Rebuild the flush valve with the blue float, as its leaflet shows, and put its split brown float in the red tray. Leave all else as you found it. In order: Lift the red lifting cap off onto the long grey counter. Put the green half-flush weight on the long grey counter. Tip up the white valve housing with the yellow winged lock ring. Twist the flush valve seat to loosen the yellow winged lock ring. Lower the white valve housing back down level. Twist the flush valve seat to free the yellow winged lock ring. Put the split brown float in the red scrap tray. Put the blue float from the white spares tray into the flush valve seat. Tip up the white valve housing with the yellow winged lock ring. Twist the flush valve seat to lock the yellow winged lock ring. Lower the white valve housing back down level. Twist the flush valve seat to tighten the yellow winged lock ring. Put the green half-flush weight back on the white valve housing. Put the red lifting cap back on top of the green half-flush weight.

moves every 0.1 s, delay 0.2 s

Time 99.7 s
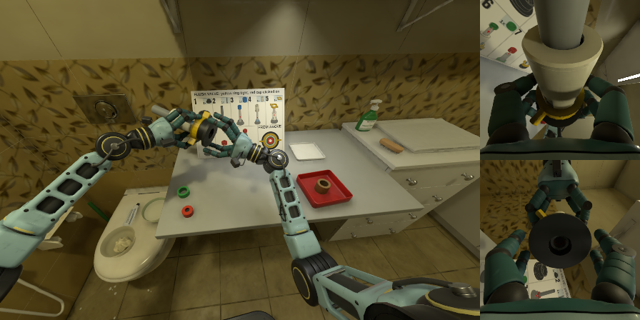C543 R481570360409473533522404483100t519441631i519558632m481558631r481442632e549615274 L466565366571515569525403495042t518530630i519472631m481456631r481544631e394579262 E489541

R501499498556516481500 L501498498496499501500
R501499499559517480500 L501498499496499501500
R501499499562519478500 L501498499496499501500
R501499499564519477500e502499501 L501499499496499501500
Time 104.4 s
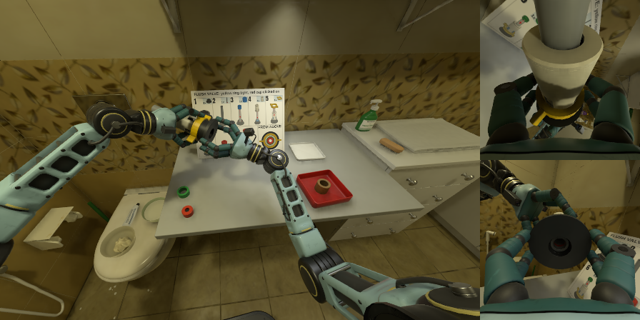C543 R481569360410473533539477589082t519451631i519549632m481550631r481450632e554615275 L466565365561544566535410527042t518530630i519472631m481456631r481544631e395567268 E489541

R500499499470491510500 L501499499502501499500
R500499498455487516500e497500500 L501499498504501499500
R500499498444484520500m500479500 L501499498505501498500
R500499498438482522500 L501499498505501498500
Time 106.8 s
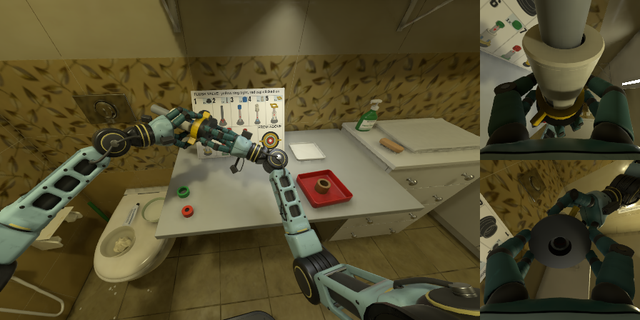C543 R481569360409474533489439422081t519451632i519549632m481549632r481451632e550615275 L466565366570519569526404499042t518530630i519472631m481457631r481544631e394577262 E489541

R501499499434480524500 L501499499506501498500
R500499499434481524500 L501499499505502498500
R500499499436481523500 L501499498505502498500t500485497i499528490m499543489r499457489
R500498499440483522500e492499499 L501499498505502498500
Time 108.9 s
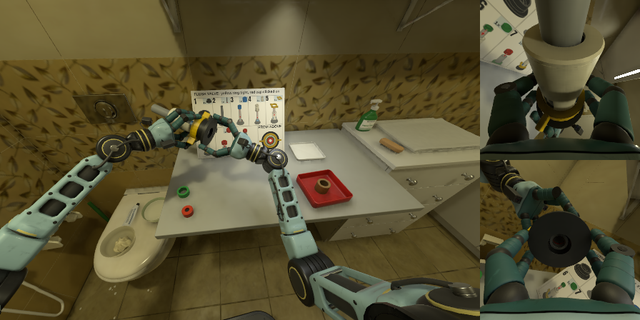C543 R481569360409473533542439567089t518447631i519552632m481551632r481448632e547615274 L466565366572508568522403488042t519531631i519473630m481457630r481544631e395582261 E489541

Ri500506499r500494499 L501498499502500500500
Rt500498500m500503499 Li499527490m499542490r499458489
R502500498
R506501497
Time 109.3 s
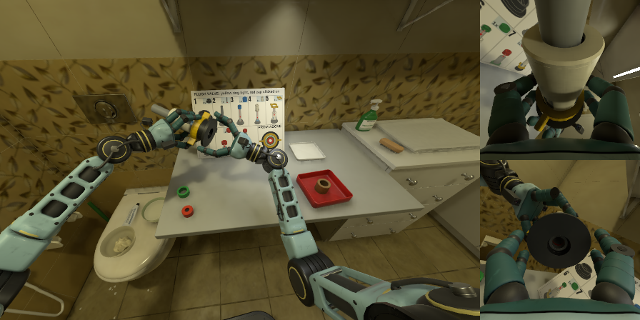C543 R481569360409473533542440568104t518439631i519559632m481560632r481440631e547615274 L466565366573507568522403486041t519530631i519473630m481457630r481544631e396583261 E489541

R511502495 L501499498i499526490m499543489r499458489
R518504493
R520504492506502497500
R519504493515504493500e509504494 Li499527490m499542489r499458489
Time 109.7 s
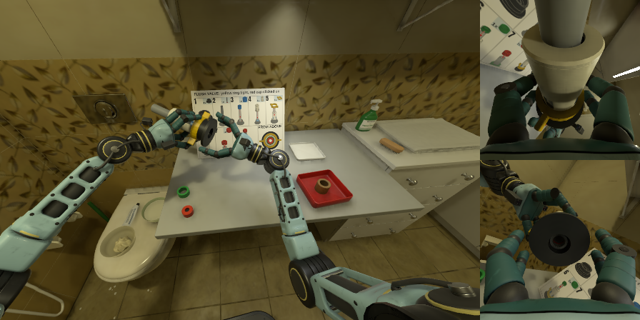C543 R483570359409473533542440568104t518439631i519560631m481560631r481440631e548616273 L466565366573507569522403486041t519530631i519473630m481457630r481544631e396583261 E489541

R517503493525507489500 L501501499501501503500
R515501494532509486500 L501505499504502507500i499526490m499543489r499458489
R514501494536510485500 L500510500508504513500
R514501494538510483500 L500515500511505518500i499526491m499542490r499458489
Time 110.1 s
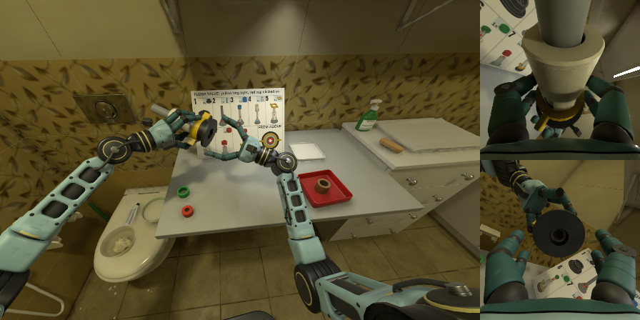C543 R488571357409475533540424552104t518439631i519560631m481560631r481440631e551617271 L466566366573508568524404485041t519530631i519473630m481457630r481544631e396583261 E489541

R513500494540510482500 L499518500513506522500i499526491m499542490r499458489
R513500495542510480500 L500520499514507524500i499526491m499542490r499458489
R512498495545510478500e514499503 L499520499514507524500i499527491m499543490r499457489
R512498495548509476500e516498505 L499520500514507524500i499527491m499543490r499457489
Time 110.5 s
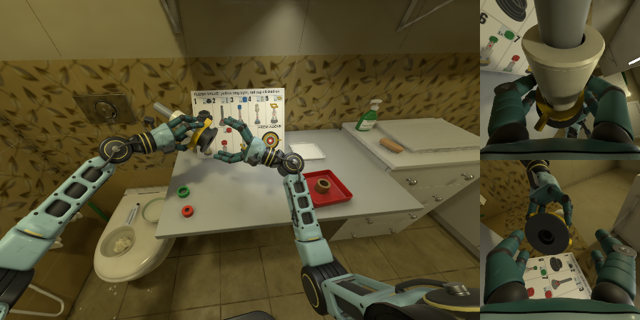C543 R492572356408479534527404512104t518439631i519560631m481560631r481440631e556618270 L466571366574514565542414472041t519530631i519473630m481457630r481544631e397584262 E489541

R511496495551509473500e517497507 L500520500514507524500i499526491m499543490r499458489
R511496495554508471500 L500520500514507524500i499526490m499542489r499458489
R511495495558508470500 L500520499514507524500i499526491m499542490r499459490
R511495495561506469500 L500520499515507524500
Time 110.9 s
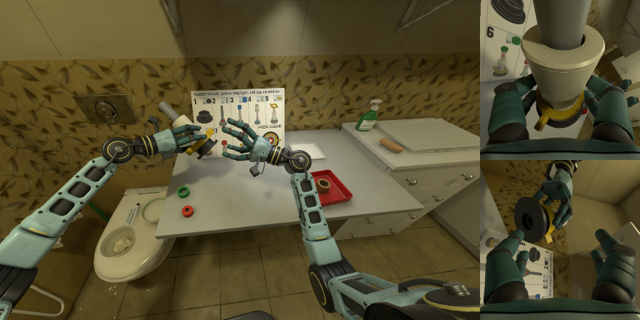C543 R495571355407487534499408460104t518439631i519560631m481560631r481440631e561617271 L466578366574524563559432456041t519530631i519473630m481457630r481544631e398584262 E489541

R510496495564505468500 L500520499515507524500i499526491m499542490r499459490
R509495496566503466500 L500521499515507524500i499526491m499542490r499458489
R509495496568501466500e523489513 L500522499514507524500i499526491m499542490r499458490
R508494496569499465500e523488514 L499523499514507524500i499526491m499542490r499459490
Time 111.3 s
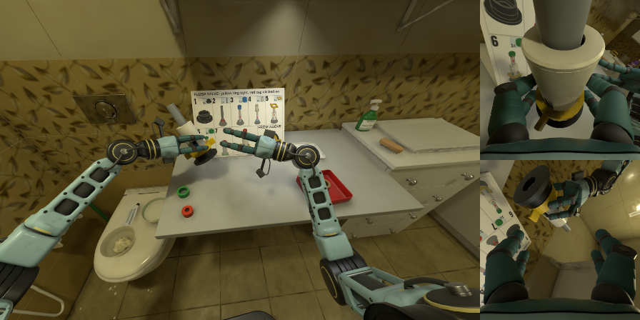C543 R498570354406497534470456415104t518439631i519560631m481560631r481440631e569615274 L466585366572532562569457442041t519530631i519473630m481457630r481544631e398584263 E489541

R508495496570497464500e522487514 L499528499514507524500
R507494496571495464500 L499535499514507523500i499526491m499542490r499459490
R507494496571493464500 L500542499512505520500i499526491m499542490r499459490
R507494496570490465500 L500545499508504514500i499526491m499542490r499459490
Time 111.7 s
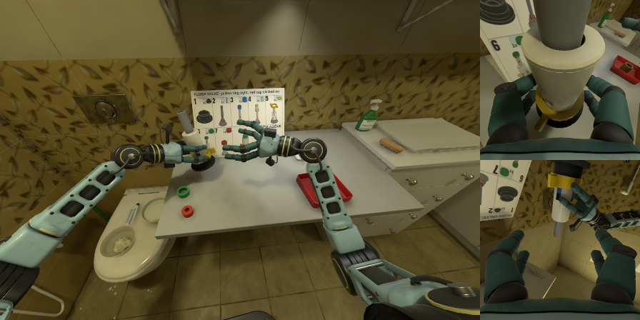C543 R501569353406508534470536411104t518439631i519560631m481560631r481440631e576612278 L465594366567540562572484432041t519530631i519473630m481457630r481544631e398584263 E489541

R507494497568489465500 L500542499505502509500i499526491m499542490r499459490
R507494497566487466500 L500533499i499526491m499542490r499459490
R507495496564486467500e517481513 L500523498i499526491m499542490r499459490
R507495496561484468500e515482512 Li499526491m499542490r499459490
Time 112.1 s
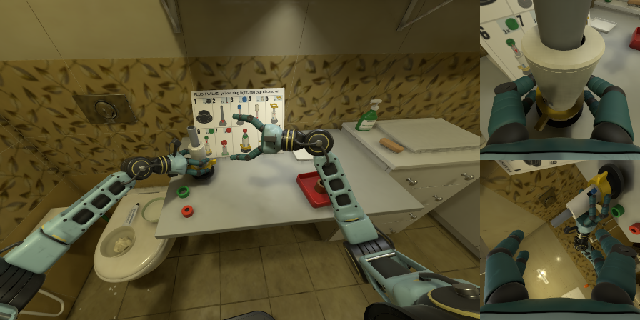C543 R503568352408519534503591458104t518439631i519560631m481560631r481440631e584606282 L465607367564544563571499429041t519530631i519473630m481457630r481544631e399587262 E489541

R507495496558483469500e513482512 Li499526491m499542490r499459490
R507494497554482471500 Li499526491m499542490r499459490
R506495497551482472500 Li499526491m499542490r499459490
R505495497548482475500 Li499526491m499542490r499459490
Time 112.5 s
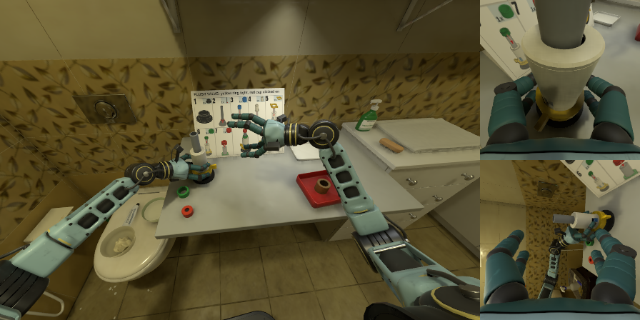C542 R505567351410529533537590522104t518439631i519560631m481560631r481440631e589600286 L465610366564544563571499429041t519530631i519473630m481457630r481544631e399589261 E489541

R504496497545482477500 Li499526491m499542490r499459490
R503497498542483479500 Li499526491m499542490r499459490
R503498498540483481500 Li499526491m499542490r499459490
R502498498537483483500 Li499526491m499542490r499459490
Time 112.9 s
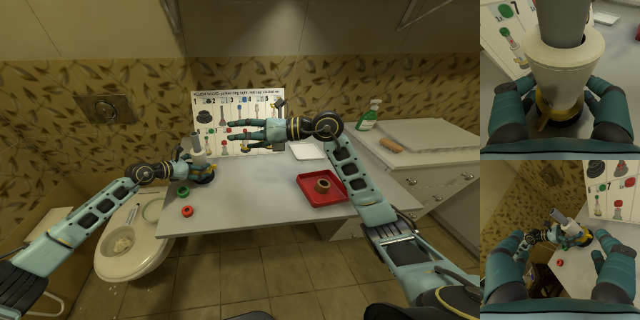C542 R506566351412536533548557567104t518439631i519560631m481560631r481440631e592595288 L465610367564544563571499429041t519530631i519473630m481457630r481544631e399589261 E489541

R502498498536484484500 Li499526491m499542490r499459490
R502497498534484484500 Li499526491m499542490r499459490
R502498498528487487500e500495504 Li499526491m499542490r499459490
R501498498518491491500 Li499526491m499542490r499459490
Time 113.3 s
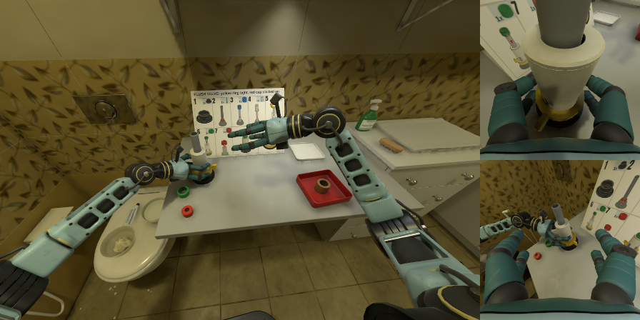C542 R507565351414539532541518589104t518439631i519560631m481560631r481440631e594593289 L465610366564544563571499429041t519530631i519473630m481457630r481544631e399588261 E489541

Li499526491m499542490r499459490
R500499499 Li499526491m499542490r499459490
Li499526491m499542490r499459490
Li499526491m499542490r499459490
